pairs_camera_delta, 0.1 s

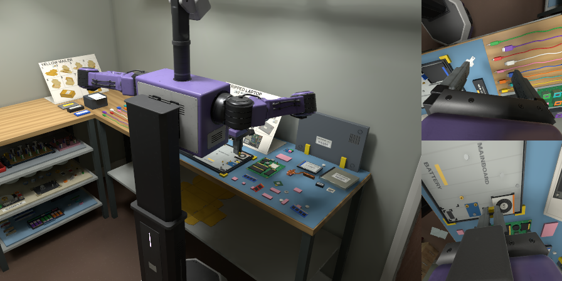R 131 48 1637, 0 89 46, 68 -33 65, 13. L -281 -122 1813, -1 89 45, -37 -42 83, 94. Base. Camera 840, 1 -89 -45

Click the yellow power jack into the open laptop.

R: position x=+0 y=+24 z=-14 rotation rx=-0.7 ry=+0.9 rz=+0.4 grip=-6 | L: position x=+0 y=+0 z=+0 | base forward=+0 left=+0 turn_left=+0.0
